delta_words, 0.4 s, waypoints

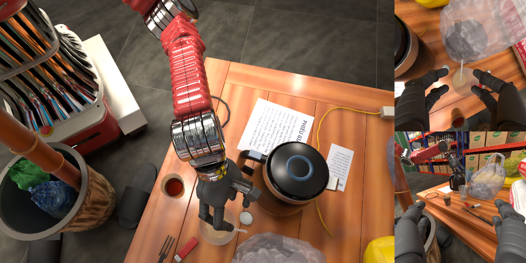R -451 540 -106, 92 21 34, 34 3 -94, 126, tips 18 -74 147, 18 74 147, -18 74 147, -18 -74 147. L 30 576 56, 24 89 -39, -60 -19 -78, 45, tips 18 31 146, 18 -30 147, -18 -30 147, -18 30 147. Camera 802, -7 92 39, 100 7 0

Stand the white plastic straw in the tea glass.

R right 0 tipaway 0 L down 1 near 9 tipaway 2 tipleft 2 open 1i500500500m500500500r500500500
